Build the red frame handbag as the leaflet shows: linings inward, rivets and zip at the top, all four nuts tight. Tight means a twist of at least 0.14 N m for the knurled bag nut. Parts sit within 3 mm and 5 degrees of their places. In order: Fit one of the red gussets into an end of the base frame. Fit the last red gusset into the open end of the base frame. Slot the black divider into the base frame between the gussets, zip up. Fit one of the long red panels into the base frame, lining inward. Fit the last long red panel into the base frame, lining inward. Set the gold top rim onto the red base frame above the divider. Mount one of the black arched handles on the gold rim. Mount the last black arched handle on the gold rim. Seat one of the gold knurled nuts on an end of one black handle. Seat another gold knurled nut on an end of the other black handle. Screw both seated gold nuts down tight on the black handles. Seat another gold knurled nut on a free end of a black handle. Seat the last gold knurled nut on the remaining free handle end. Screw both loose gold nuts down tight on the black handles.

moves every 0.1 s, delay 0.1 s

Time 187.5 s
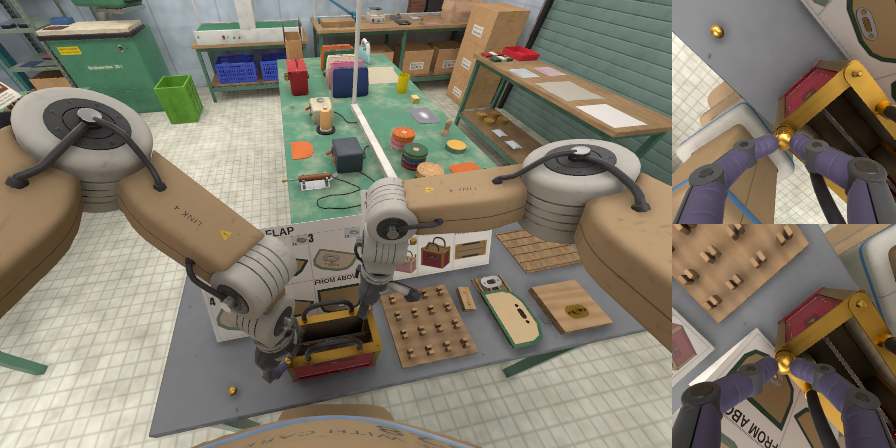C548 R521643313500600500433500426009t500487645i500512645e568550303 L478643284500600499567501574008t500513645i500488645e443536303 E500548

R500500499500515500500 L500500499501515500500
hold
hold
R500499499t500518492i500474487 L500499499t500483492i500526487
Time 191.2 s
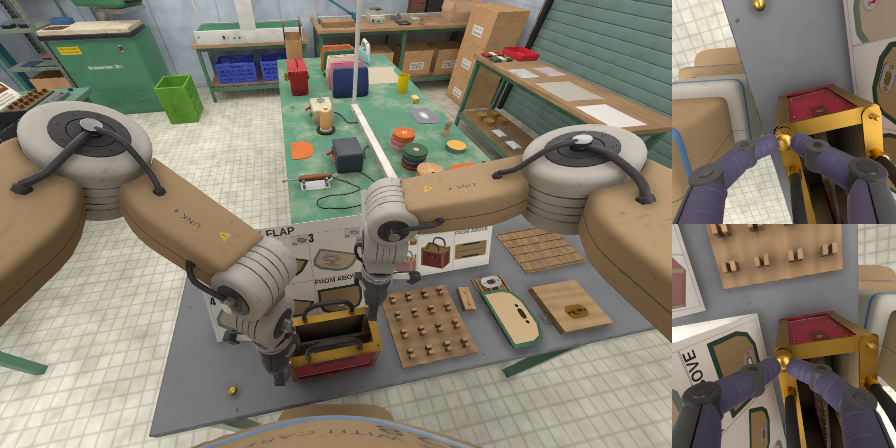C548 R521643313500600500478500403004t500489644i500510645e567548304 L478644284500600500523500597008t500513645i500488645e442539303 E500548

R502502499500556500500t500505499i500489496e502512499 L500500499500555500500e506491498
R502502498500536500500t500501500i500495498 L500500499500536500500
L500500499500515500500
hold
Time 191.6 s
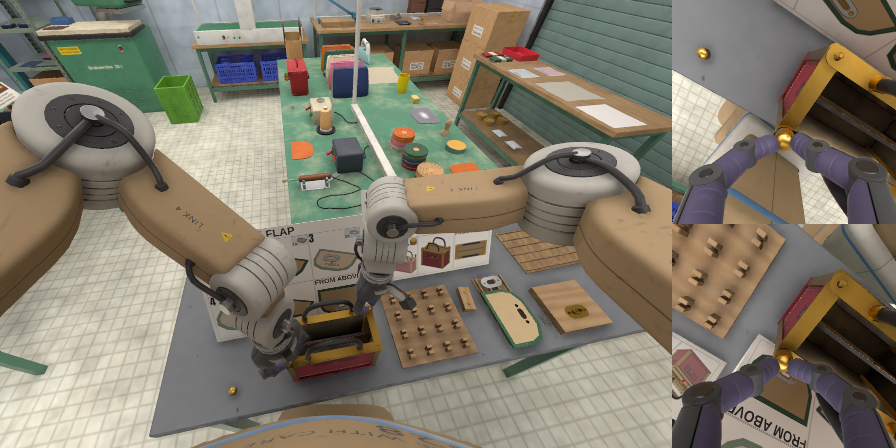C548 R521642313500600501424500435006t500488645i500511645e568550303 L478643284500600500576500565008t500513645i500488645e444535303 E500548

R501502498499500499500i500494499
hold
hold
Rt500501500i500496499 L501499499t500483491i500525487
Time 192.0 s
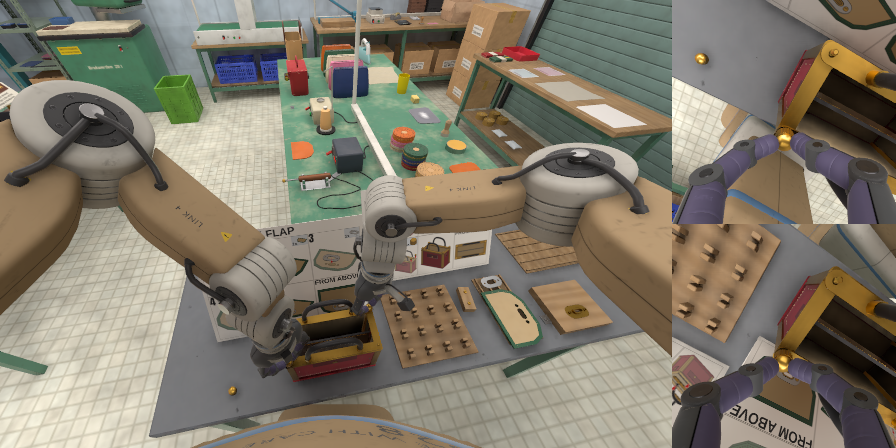C548 R521643313500600500424500435007t500487645i500511646e568550303 L478643284500600500576500565008t500513645i500488645e444535303 E500548

R502501498i500499499 Lt500494498i500509497
Rt500499500i500501500 Lt500501500i500499500
R502501498500496500500t500497500i500503500 L500499499500496500500t500503500i500497500
R501501498500477500500t500495500i500504500 L500499499500477500500t500504500i500497500
R501501498500455500500i500504500 L500499499500455500500
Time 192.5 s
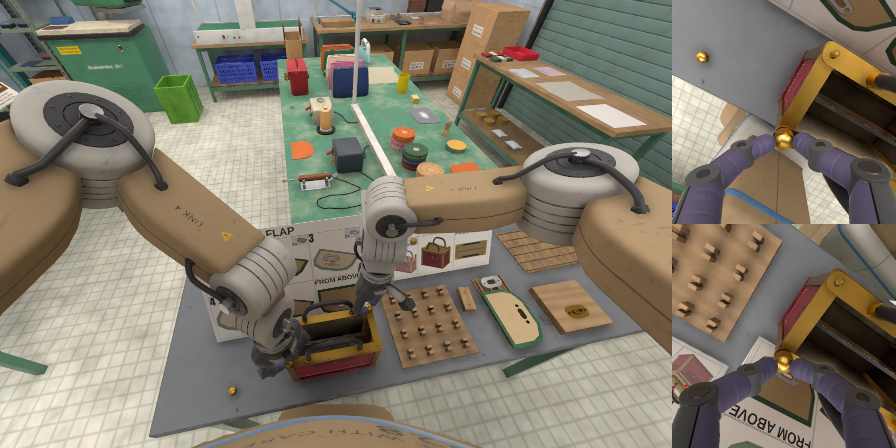C548 R522643313500600500432500427013t500485645i500514646e568550303 L478643284500600500568500573015t500517645i500484646e443536303 E500548

R500499499500443500500 L500499499500443500500t500501500
R500498499500442500500 L500499498500442500500e495508501
R500498499500441500500t500499501i500502501 L500498499501441500500i500499500
R500499498500441500500t500498501i500503501e493486500 L500499499500442501500t500501500i500498500
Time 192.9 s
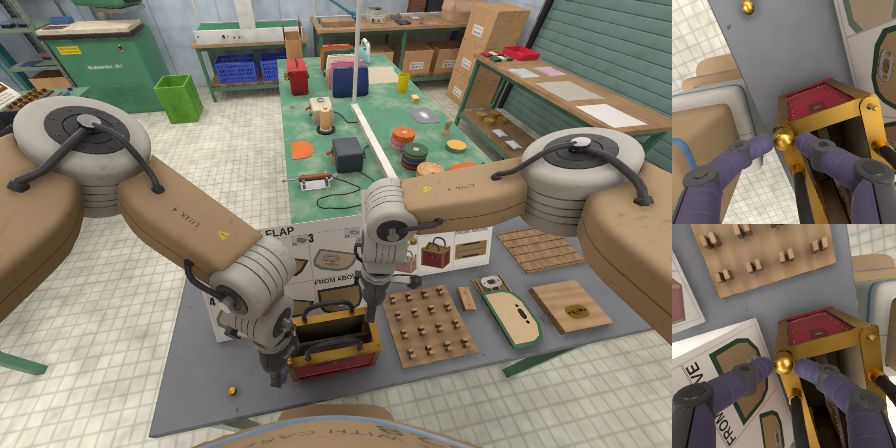C548 R522643313501600500506500400018t500482645i500517646e566545303 L478643284500600500493500600018t500518645i500483646e441539303 E500548

R500499498500441501500t500498501 L501499498500441500500t500502500i500498500
R500499499500442501500 L500499498500442500500t500502501i500498501
R501498499500442500500 L500499499500442500500
R501498499501445500500t500499500i500501500 L500499499500445500500t500501501e495507500
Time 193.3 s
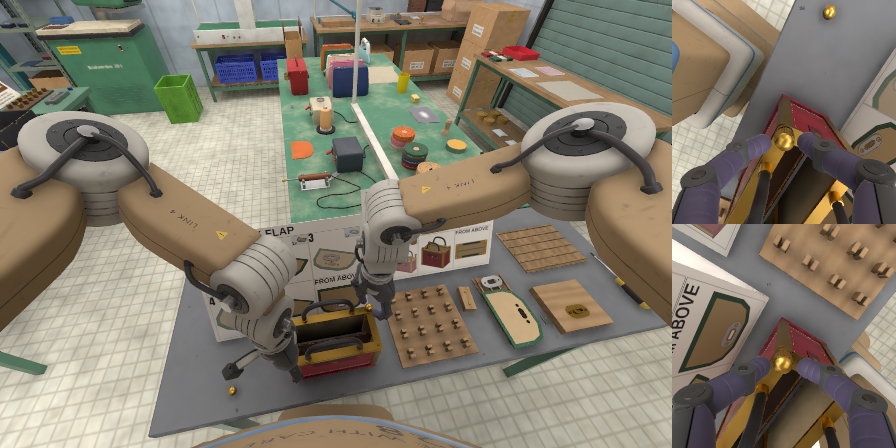C548 R522643313500600500579500438022t500480646i500519646e563539303 L478643284500600500421500562022t500520646i500481647e438543303 E500548

R500499499500465500500 L500499499500465500500i500499500
L501498499500486500500
R500499499500498500500 L500499499
hold
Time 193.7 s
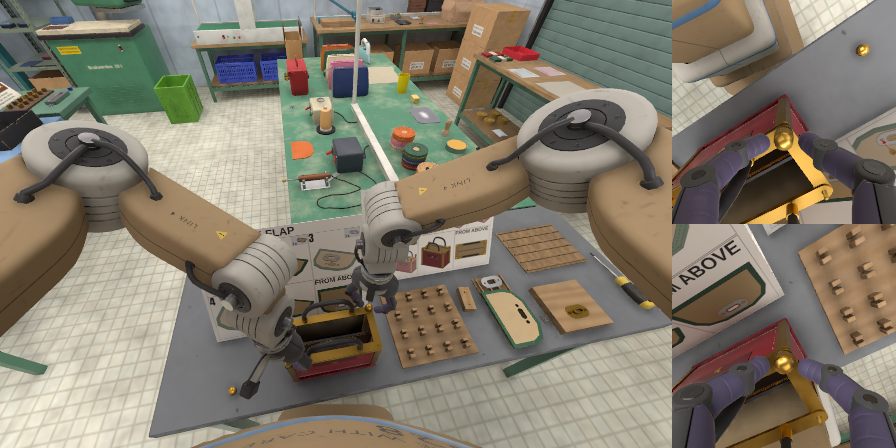C548 R522643313500600500594500465023t500480646i500520646e562537303 L478643284500600500406500534023t500520646i500480647e438544303 E500548

Rt500504500i500495500 Lt500494500i500505500
R501499498
R501500498t500504500 L500500499t500494500i500505500
Rt500504500i500495500 Lt500494500i500505500
Rt500499500i500495500 Lt500495498i500507497
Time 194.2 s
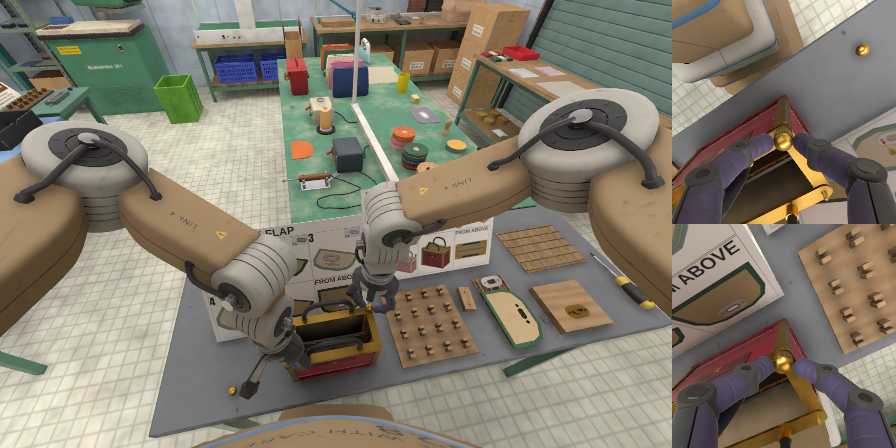C548 R522643313500600500594500465015t500483646i500515646e562537303 L478643284500600500406500535015t500515646i500484647e437545303 E500548

Rt500501500i500499500 Lt500486493i500521490
R501499499500504500500t500509496i500486493 L501500498501504500500t500478487i500533481
R500499499500523501500t500520491i500474485 L500500499501523500500t500475486i500535479
R500500499500544500500t500525487i500466479e504510501 L500500499500544500500t500477488i500533481
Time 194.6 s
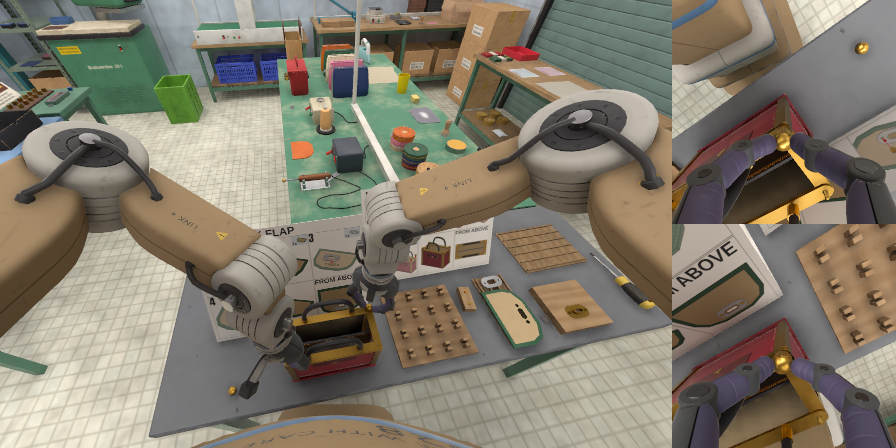C548 R522643313500600500589500454010t500485645i500512645e563538303 L478643284500600501411500546009t500512645i500487645e438544303 E500548

R500500499500556500500i500468481 L500500499500556500500
R500500499500559500500i500469482 L500500498500560500500e505489500
R501500499500559500500t500521490i500471484 L500500498500560500500
R501501499500559499500t500514494i500477489 L500500498500559500500
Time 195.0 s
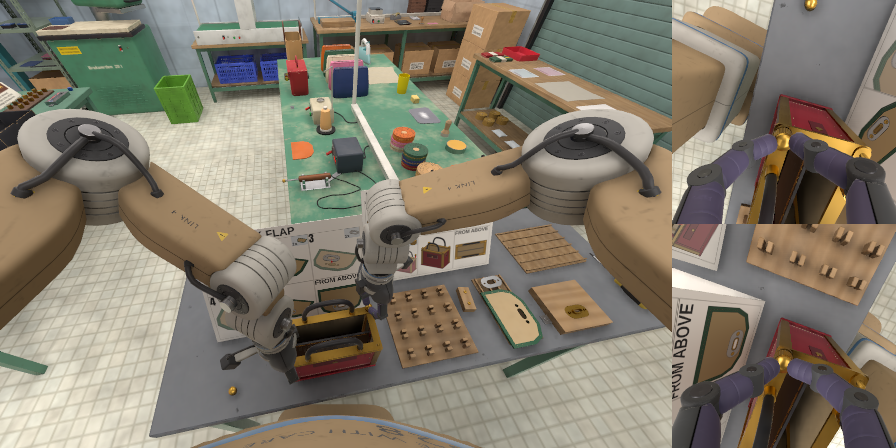C548 R521643313500600500528500404005t500489643i500510644e566543304 L478644285501600500472500596008t500512645i500487645e440541303 E500548

R501502499500559499500t500509497i500482492 L500500498500559500500
R501502499500559500500t500505498i500488495 L500500498500559500500
R502502499500559500500t500501500i500494498 L500500498500559500500e509490498
R502502499500554500500t500500501i500497499e503511499 L500500498500554500500
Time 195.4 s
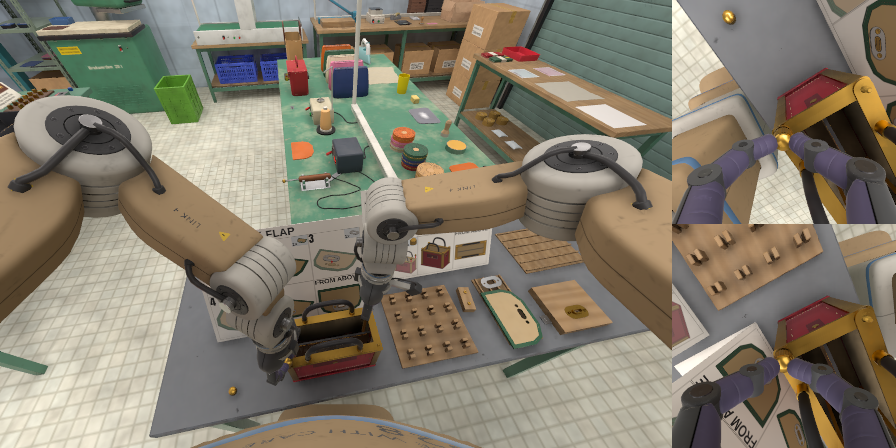C548 R521643313500600500448500414006t500488644i500511645e568549303 L478643285501600500551500586008t500512645i500487645e442537303 E500548

R502502499500536499500i500496499 L499500498500536500500
R501502499500515499500t500501500 L499500499500515500500
R501502498 Lt500478489i500531483
hold
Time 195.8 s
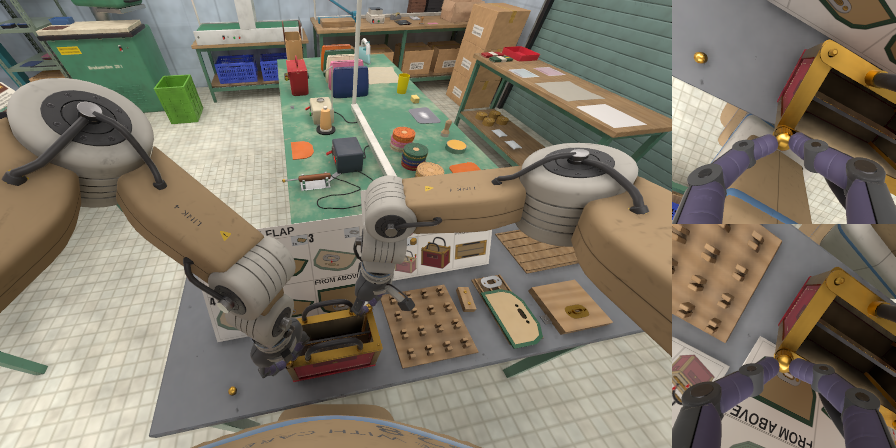C548 R521643313501600500424501435007t500488644i500512645e568550303 L478643285501600500576499565008t500512645i500487645e443535303 E500548

Ri500496499 Lt500483492i500524488
R501501498i500499500 Lt500494498i500509497
Rt500499500i500501500 L499499498t500501500i500499500
Rt500497500i500503500 Lt500503500i500497500
R501501498500496500500t500495500i500504500 L500499499500496501500t500503500i500496500
R501500498500477500500 L500499499500477501500t500502499
R500499499500455500500i500502500 L500499499500455500500i500499500
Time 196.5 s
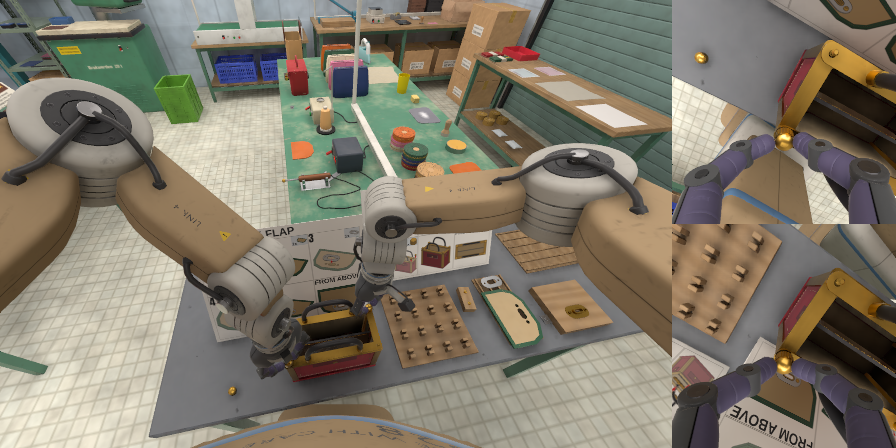C548 R522643313501600500427501431015t500484644i500515645e567550303 L478643284500600500573500569016t500516646i500484646e443536303 E500548

R500498499500444500500 L500499499501444500500t500502500i500499500
R499498499500442500500t500499501i500501501 L500499499501442500500t500503501i500498501
R500498499500443500500t500498501i500502501 L500499499500442500500
R501499499500441500500t500498501i500503501e494485500 L500499499500441500500e494507501
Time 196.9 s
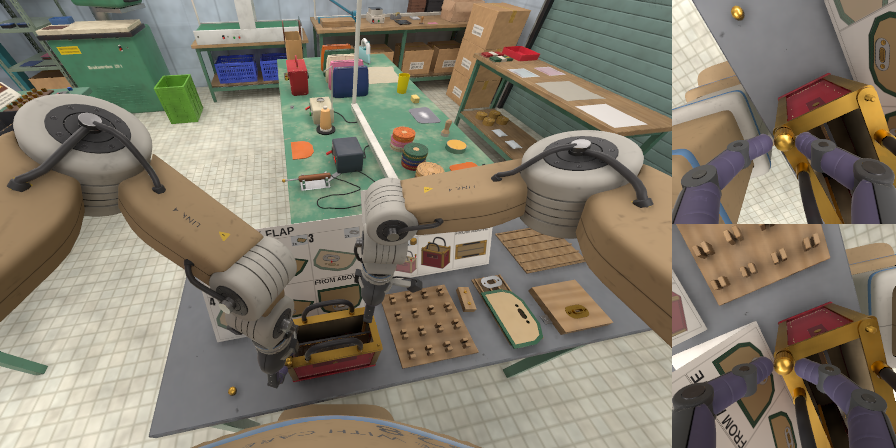C548 R522643313501600500496500400018t500482645i500517646e566545303 L478643284500600500504500600020t500519646i500482646e440540303 E500548

R500499499500441500500t500498501 L500499498500441500500t500501500i500499500
R500498498500441501500 L500499498500441500500i500499500
R500498498500442501500 L500499499500442500500
R501499499500446500500 L500499500500446501500
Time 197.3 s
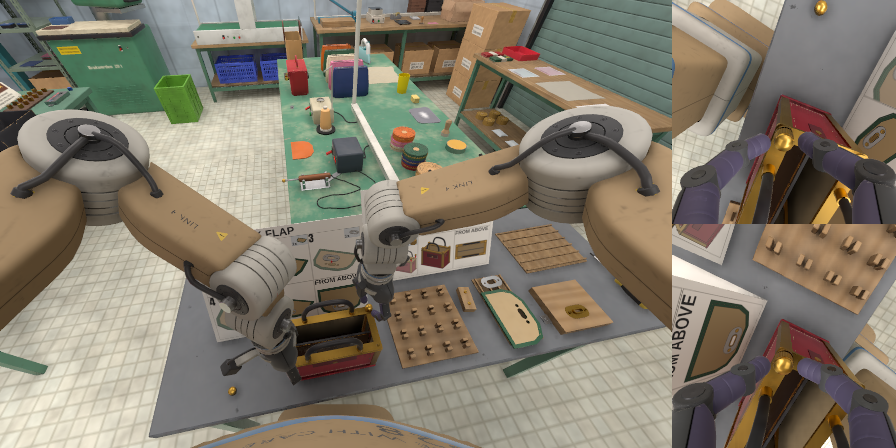C548 R522643313500600500571500430023t500480646i500519646e564539303 L477643284500600500429500570023t500520646i500481647e438544303 E500548

R501499499500464500500 L501499499500464500500e498503500
hold
R500499498500498500500 L500499498501498500500
L500499498
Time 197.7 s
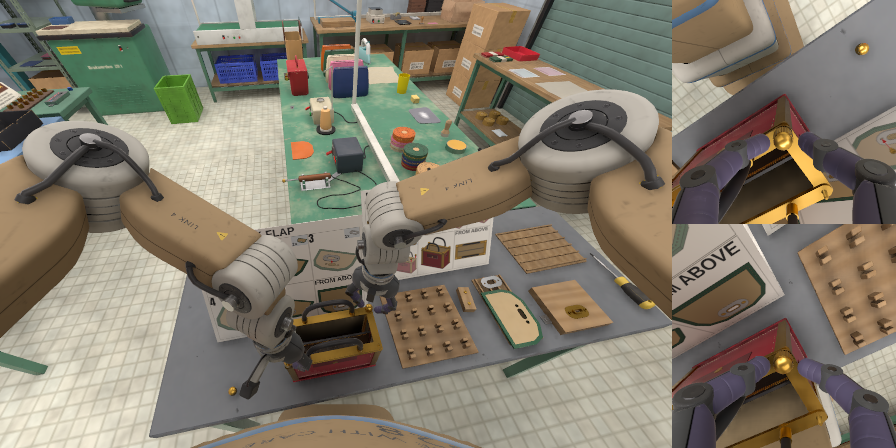C548 R522643313500600500594500465023t500480646i500519646e562538303 L478643284500600500406500535023t500520646i500480647e438545303 E500548

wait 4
L500499498
hold
hold
hold
R500499500t500505500i500496500 L500499499499500500500t500496500i500505500
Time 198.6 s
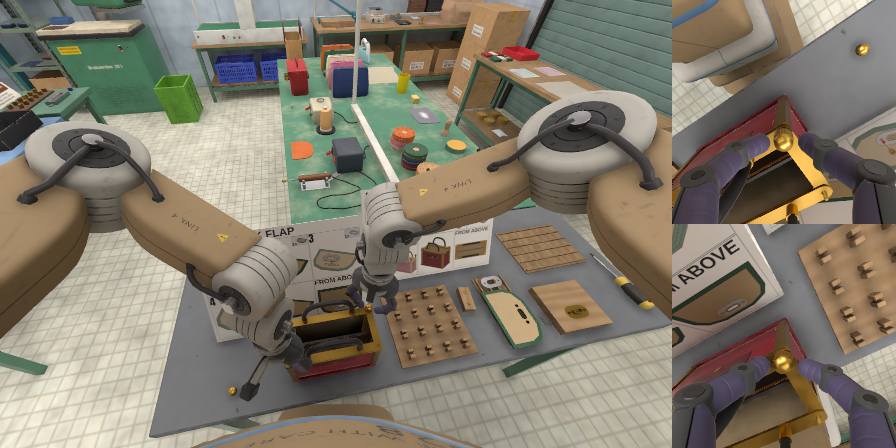C548 R522643313500600500594500465023t500480646i500519646e562538303 L478643284500600501406500535023t500520646i500480647e438545303 E500548

R500500500501500500500 L500499500
Rt500505500i500496500 Lt500496500i500505500
Ri500496500 Lt500496500i500505500
Rt500499500i500496500 Lt500496500i500500499
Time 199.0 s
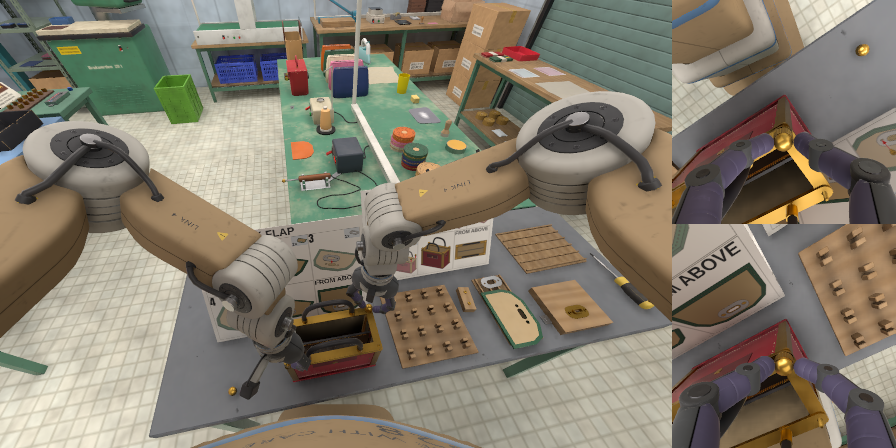C548 R522644313500600501594500465015t500484646i500516646e562538303 L478643284500600500406500535015t500516646i500484647e438545303 E500548

R501499499500504500500t500505498i500493498 L500499499500504500500t500501500i500502499
R501499499500523500500t500516493i500480491 L500499499500523500500t500492496i500516493
R500499499500544500500t500525488i500469482 L500499499500544500500t500482491i500529486
R500499499500556500500t500525487i500467480 L500499499500556500500t500475487i500537479
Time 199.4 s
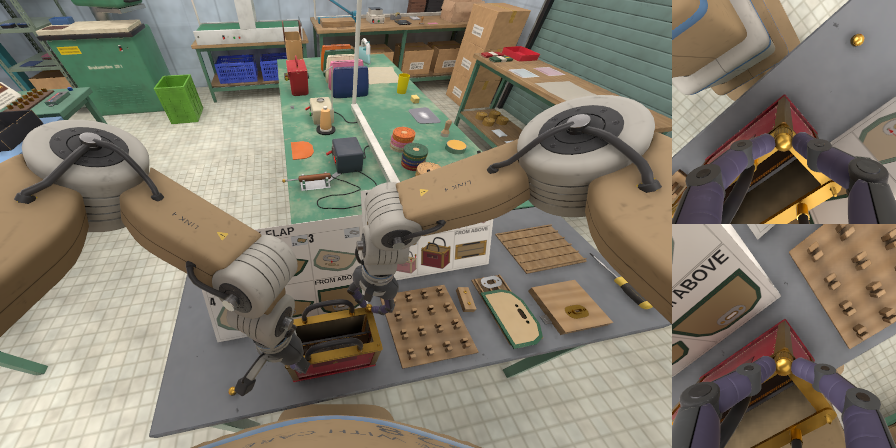C548 R522643313500600501579500439009t500487645i500513646e563540303 L478643284500600500421500561010t500514645i500487646e438544303 E500548

R500500499500560500500e505513500 L500499499500559500500t500477488i500535480e505489500
R500500499500560500500 L500500499500559500500i500534480
R500500499500559500500i500469482 L500500499500559500500
R500500499500558500500t500522489 L500500499500558500500
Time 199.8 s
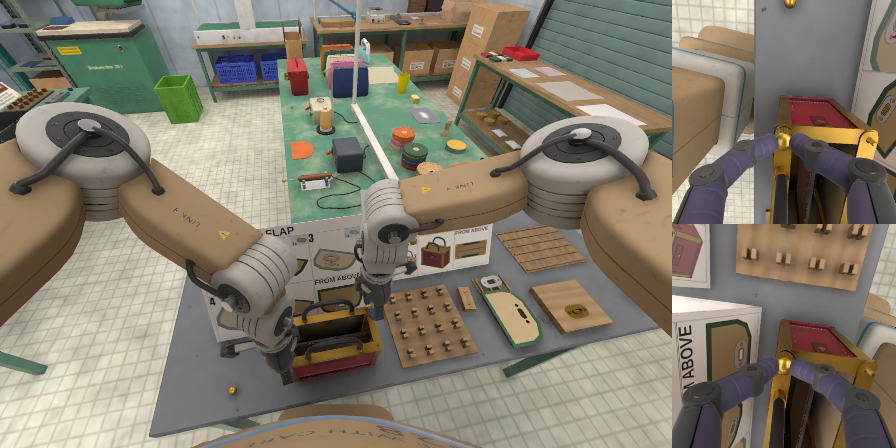C548 R522643313500600501507501400004t500490643i500512645e566545304 L478643285500600500493500600007t500512644i500488645e440539303 E500548

R500502499500558500500t500514493i500475487 L500500499500558500500t500481490i500530483
R500502499500558500500t500510496i500480491 L500501499500558500500t500486494i500524488e507490499
R500502499500555500500t500506498i500486494 L500502499500555500500t500491496i500518492
R500502499500536500500t500502500i500492498 L500502499500535500500t500495498i500512495
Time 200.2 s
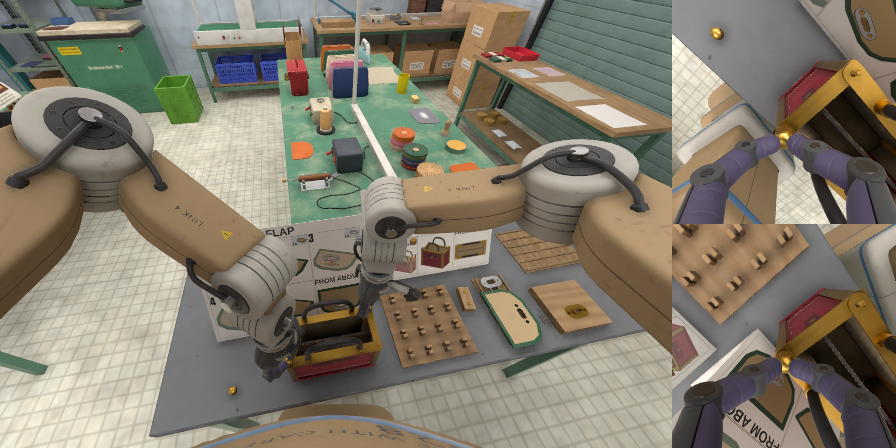C548 R522643313501600500433501426005t500490644i500512645e567551303 L478643285499600500568501574005t500511644i500489645e444536303 E500548

Rt500500501i500495499 Lt500499500i500506498
Lt500499500i500504499
Rt500501500
Ri500496499 L500502499500500500500t500499500i500504499
R500502499t500501500i500499500 L500501499i500502500
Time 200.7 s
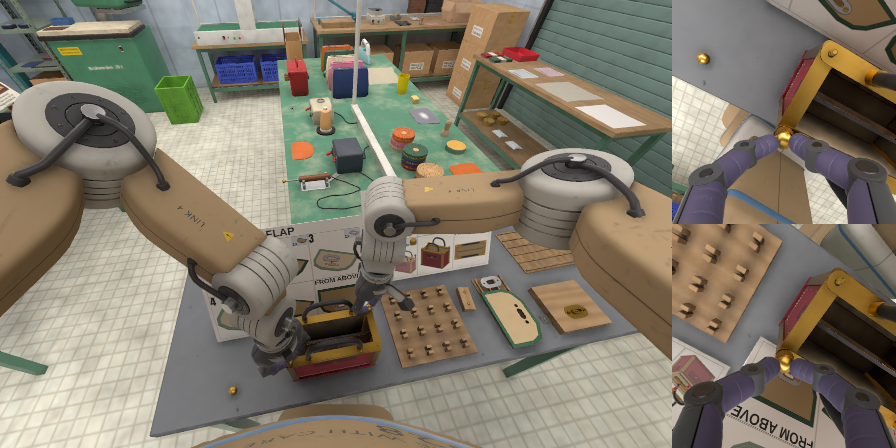C548 R522643314501600500424501435007t500489645i500512645e568551303 L478643285499600500576501565007t500512644i500488645e444536303 E500548

R500501499t500499500i500501500 Lt500501500i500499500
Rt500496500i500503500 Lt500503500i500497500
R500501499500496500500t500494500i500504500 L500501499501496500500t500505500i500496500
R500501498500477500500 L500500499501476500500
R500499498500456500500e498489501 L500499498500455500500
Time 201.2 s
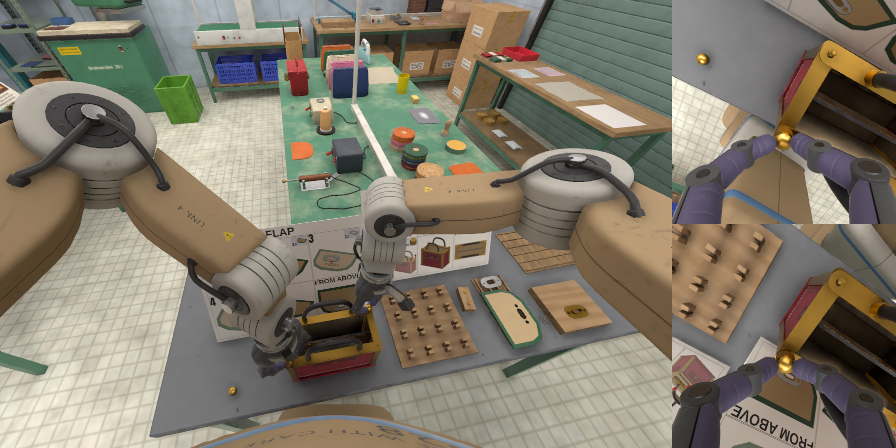C548 R522644313501600500427501432015t500485645i500516645e567551303 L478644285499600500574500568015t500516644i500484646e444536303 E500548

R500498498500444500500i500501500 L500499498500443500500t500499500
R500498499500442500500t500499500 L499499498500443500500t500499500e493508501
R500498499500442500500t500498501i500501501 L500499499500443500500t500501501i500498500
R500499498500441500500t500497501i500502501 L500499499500441500500t500503501
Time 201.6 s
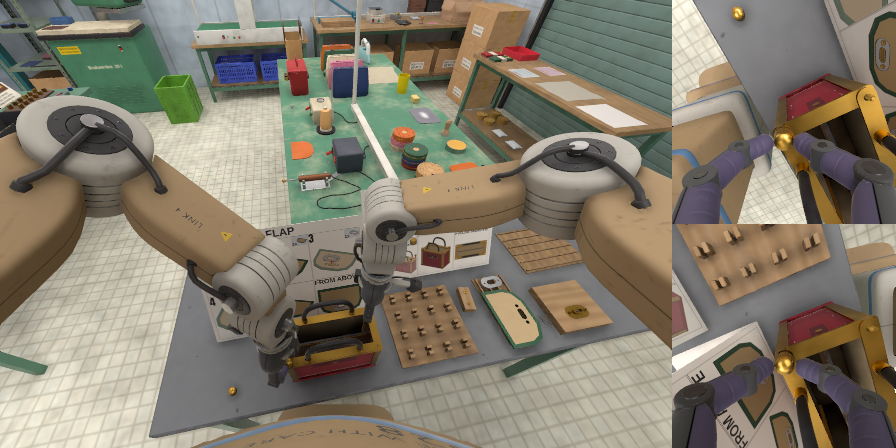C548 R522643313501600500496500400018t500483645i500518646e566545303 L477643284500600500505500600016t500516644i500483646e441539303 E500548

R500499499500441500500e492485500 L500499499500440500500i500497501
R500499499500442500500 L500499498501441500500t500503501
R501498499500441500500 L500499498500441500500e495507500
R501498498500445501500i500501500 L500499499500445500500
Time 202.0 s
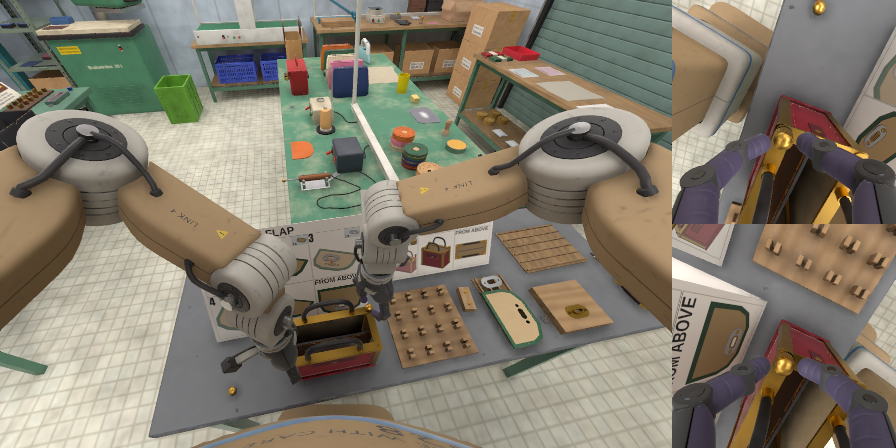C548 R522643313501600500571500429022t500480645i500519646e563539303 L478643284500600500429500570022t500519645i500481647e438543303 E500548

R501499499500465501500 L500499499500464500500
R500499499500486500500
hold
hold
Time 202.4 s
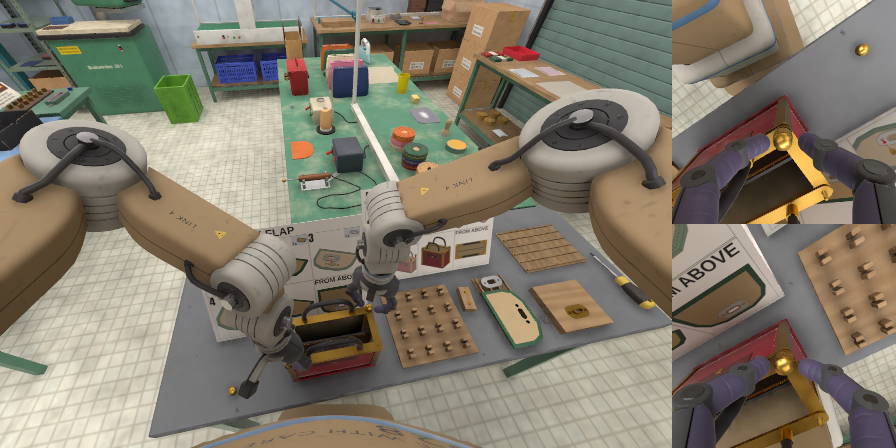C548 R522643313500600500594500465023t500480645i500520646e562537303 L477643284500600500406500535023t500520646i500480647e437544303 E500548

Rt500504500i500495500 L501499499t500496500i500505500
R501500498 L501500499
Lt500496500i500505500
R500500498t500504500i500495500 Lt500496500i500505500
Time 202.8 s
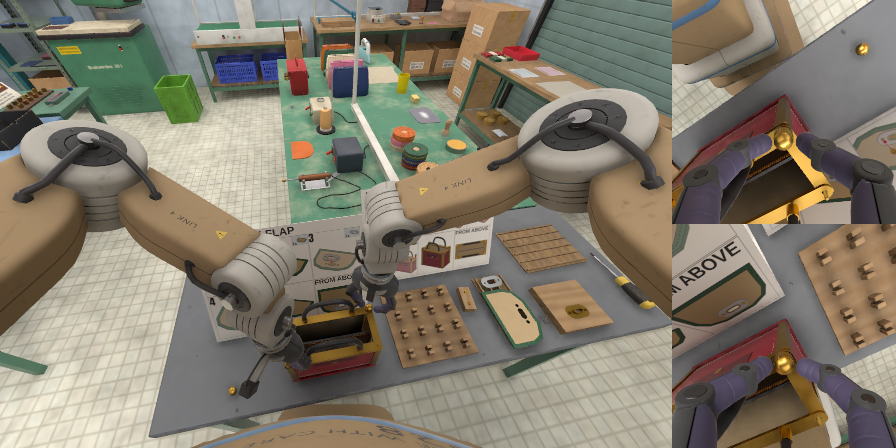C548 R522643313500600500594500465016t500483646i500516647e562537303 L478643284500600500406500535016t500517646i500484647e437545303 E500548

Rt500499500i500495500 Lt500496500i500501500
R500499499500504500500t500499500i500499500 L500499499501503500500t500496498i500508497
R500499499500523500500t500509497i500486494 L500499499501523500500t500487494i500522490
R500499499500544500500t500519492i500474486 L501499499500544500500t500479489i500534481
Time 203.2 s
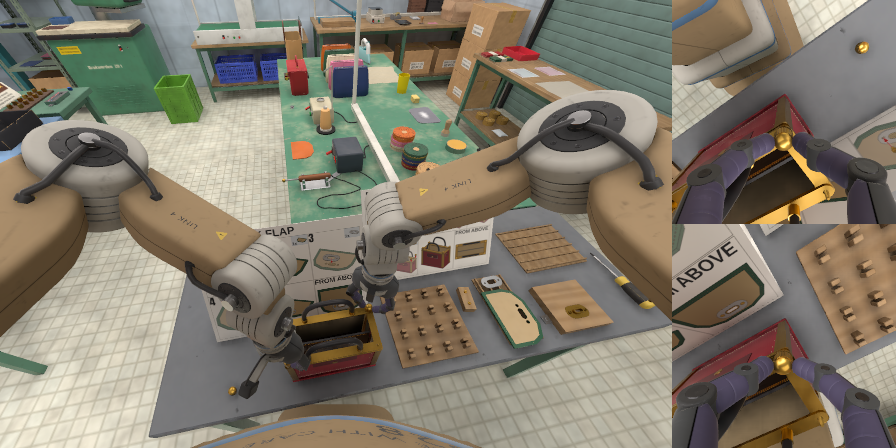C548 R522643313500600500589500454014t500484646i500514647e562538303 L478643284500600500411500546012t500514645i500486646e438544303 E500548

R500499499500557500500t500525487i500465478 L500499499500557501500t500477488i500535479e506490500
R500500499500559500500t500523488i500467480 L500500499500558500500t500476488
R500500499500559500500t500523488 L500500499500558500500t500477488
R500500499500559500500i500469482e503512500 L500500499500558500500
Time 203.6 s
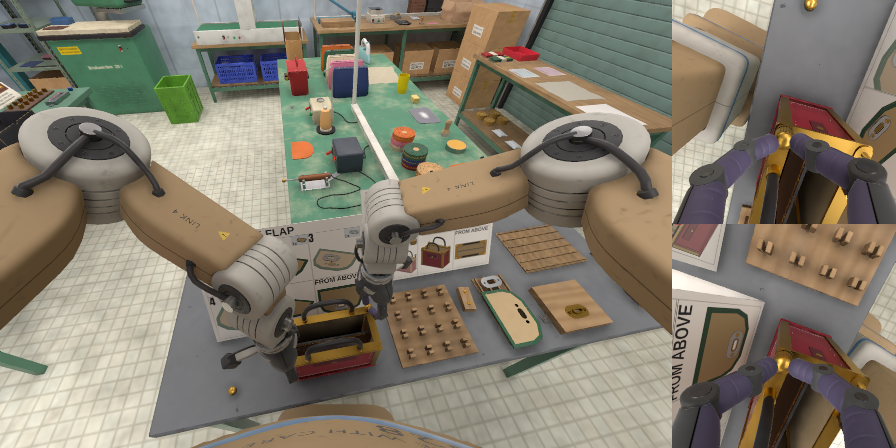C548 R521643313500600500527500404005t500488644i500510644e566544304 L478643285500600500472500596008t500513645i500488646e440541303 E500548

R501502499500559500500t500517492i500474486 L500500499500559500500
R501502499500558500500t500512495i500479491 L500500499500558500500e507490499
R501502499500559500500t500508497i500485494 L500501499500559500500t500482491i500529484
R501502499500554500500t500504499i500491497 L500502499500554500500t500488495i500522490
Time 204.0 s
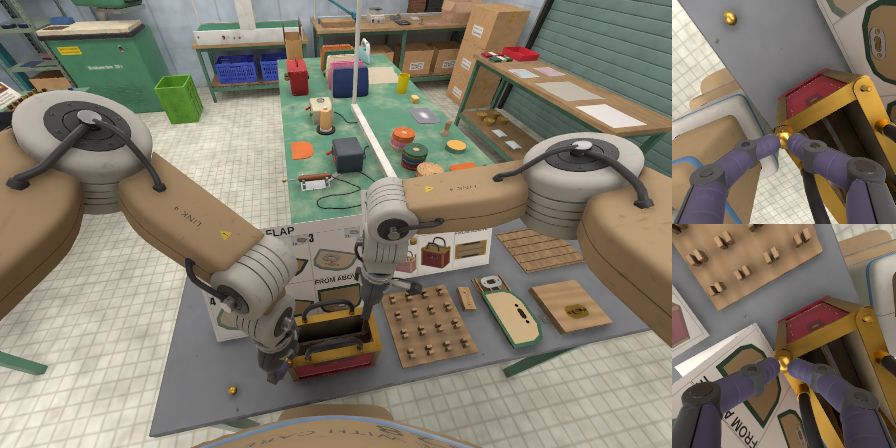C548 R521643313500600500447500415006t500488644i500511645e568549304 L478643285500600500553500585004t500511644i500489645e443537303 E500548

R501502499500535499500t500501500i500496499 L500502499500535500500t500492497i500516493
R501502499499515499500 Lt500496499i500510497
Lt500499500i500505499
R501502499500500500500 L500502499500500500500
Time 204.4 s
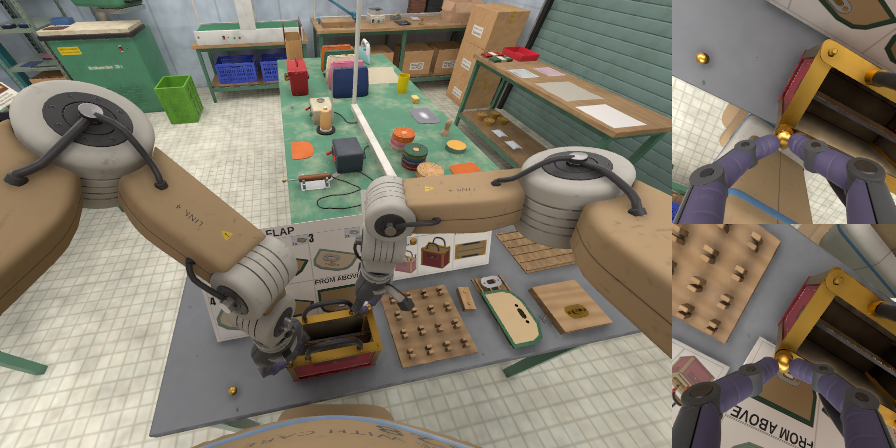C548 R522643313501600500423500436008t500487645i500512645e568551303 L478643285500600500576500565006t500512644i500489645e444535303 E500548

hold
hold
R501501498i500496499 Lt500498500i500504499
Rt500501500i500499500e499497500 L500501500t500499500i500501500
Rt500499500i500501500 Lt500501500i500499500
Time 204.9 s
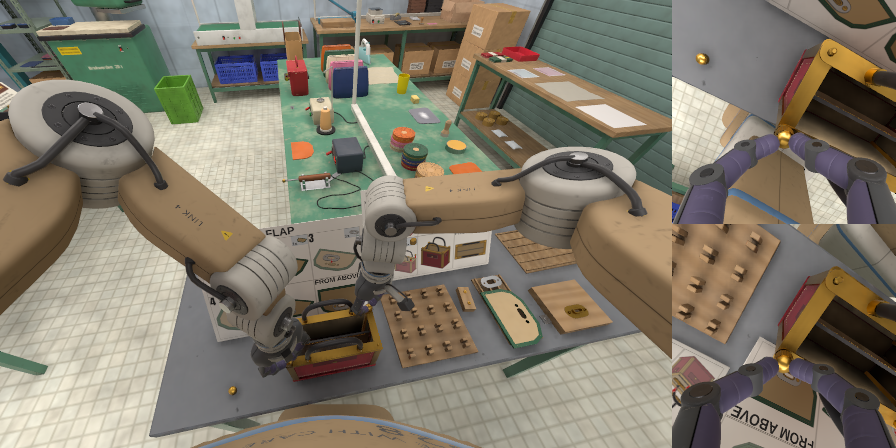C548 R522643313500600500423500436008t500487645i500512645e568550303 L478643285500600500577500564007t500512645i500488645e443535303 E500548

R501501499500496500500t500497500i500503500 L500501499500496500500t500504500i500497500
R500501499500480500500t500495500i500504500 L500501499501480500500t500506500i500496500
R500500499500463500500t500496500 L500501499501462500500e496505501
R500499499500454500500 L500500499500453500500t500502500
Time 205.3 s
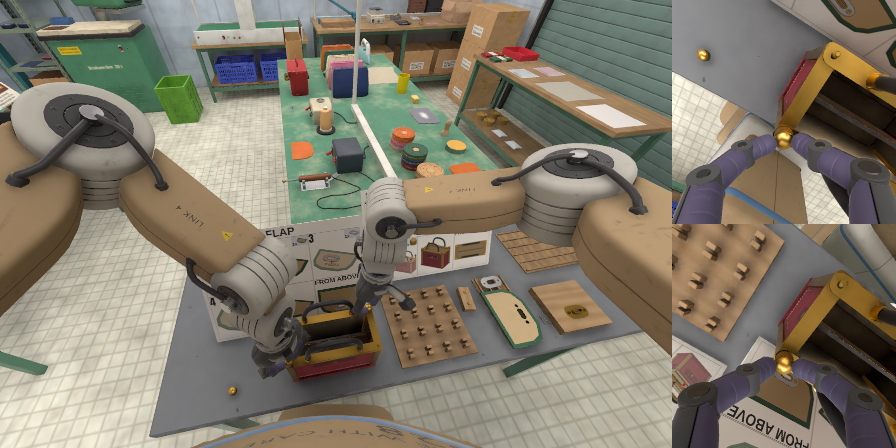C548 R522644313500600500435500424015t500484645i500516645e567549303 L478643285500600500564500577015t500517645i500484646e443537303 E500548

R500498498500450500500 L500499498500450500500i500499500
R500498498501451500500t500499501i500502501 L500499498500452500500
R500499498500451500500t500498501e495488500 L500499498500451500500i500499500
R501499499500452500500t500498501i500503501 L500499499500451500500t500501501i500498501e496506500
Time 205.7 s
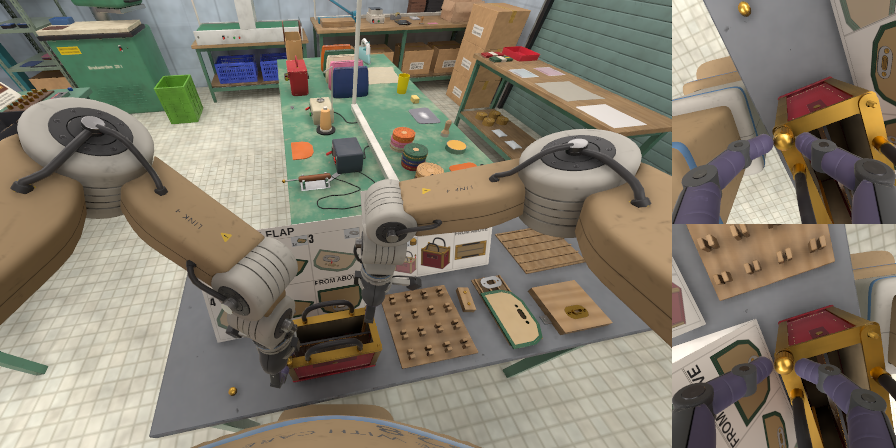C548 R522644313501600500500500400019t500482645i500517646e565545303 L478644284500600500500500600018t500518645i500483646e440541303 E500548

R501499499500451500500 L500499499500451500500t500502501i500498501
R500498499500451500500 L501498499500451500500t500502501i500498501
R500498499500451500500t500499500 L500499499500452500500
R500498499500451500500 L500499499500451500500
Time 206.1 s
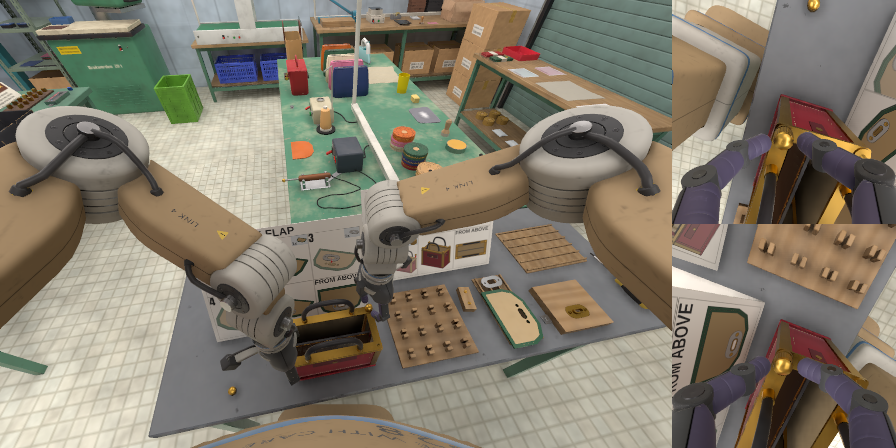C548 R522643313501600500564500423022t500480646i500519646e563539303 L478643284500600500436500577022t500520646i500481647e438543303 E500548

R500499498500454501500e493489498 L500499499500454501500t500501500i500499500
R500499499500471501500 L500499498500471501500
R501499498500488500500 L500499498500488500500
hold
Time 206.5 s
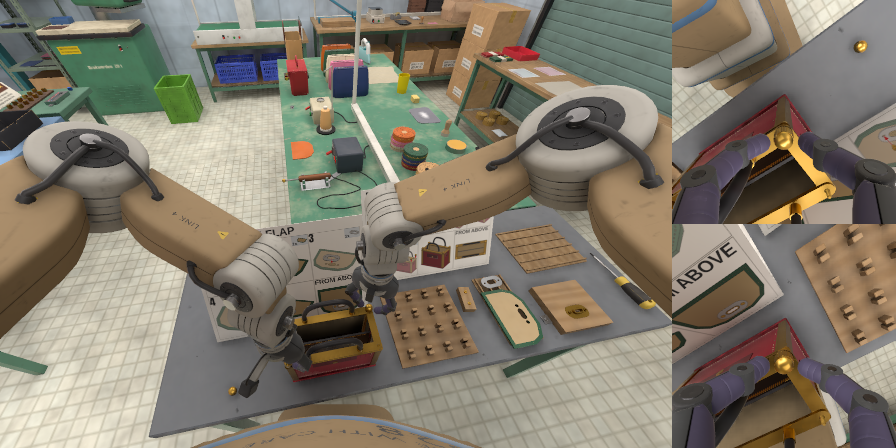C548 R522643313500600500594500465023t500480646i500520646e561536303 L478643284500600500406500535023t500520646i500480647e438545303 E500548

hold
R500499500t500504500i500495500 L500500499501500500500t500496500i500506500
hold
Rt500504500i500495500 Lt500496500
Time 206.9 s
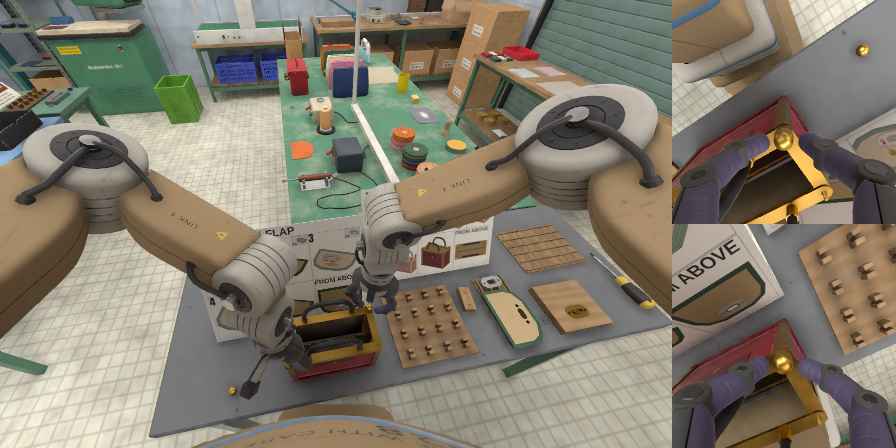C548 R522643313500600500594500465020t500482646i500518647e561536303 L478643284500600500406500534019t500519646i500482647e438545303 E500548

Rt500504500i500495500 Lt500496500
R500499499t500504500i500498500 Lt500496500i500501499
R500499499500504500500t500504498i500493497 L500499499500504500500t500499500i500503499
R500500499500523500500t500513494i500479490 L500499499500523500500t500491496i500517493e503493500
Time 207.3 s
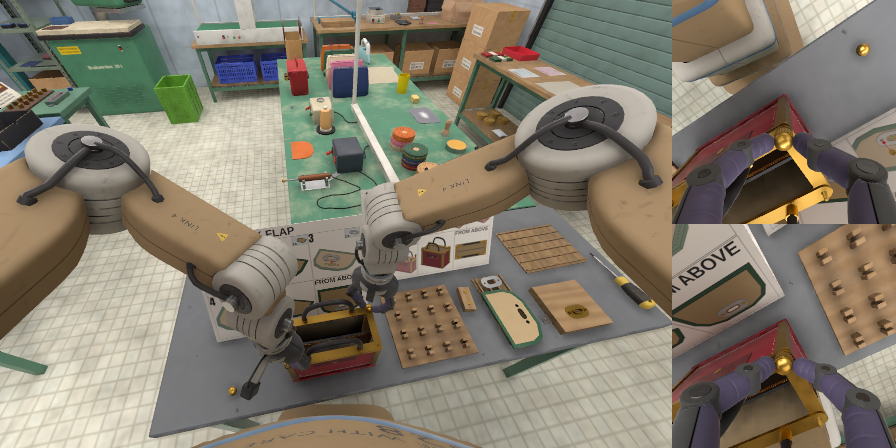C548 R522643313500600500593500464013t500485646i500515647e561536303 L478643284500600500407500536014t500515646i500484647e438545303 E500548

R501500499500544500500t500521489i500467481 L501499499500544500500t500482491i500530485
R500499499500556500500t500522488i500465479 L500499499500557500500t500476487i500537478
R500499499500559500500i500467481 L500499499500559500500
R500500499500559500500 L499500499500558500500i500534480
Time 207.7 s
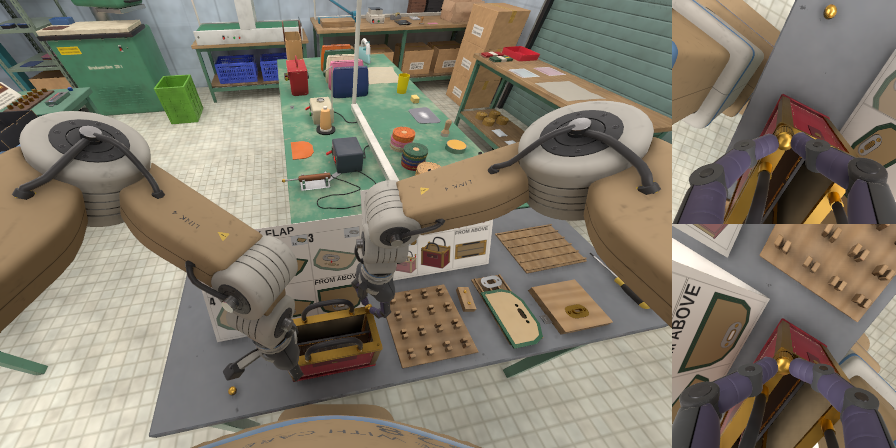C548 R522643313500600500547500412006t500489643i500511645e564541304 L478643285500600500453500588008t500513645i500488646e439542304 E500548

R500501499500559500500t500516493i500473486 L500500499500558500500e506491500
R500502500500560500500t500510496i500478489 L500500499500559500500
R500502500500559500500t500506499i500484493e503513499 L500500500500558500500
R500502499500559499500t500502500i500490496 L500500500500559500500
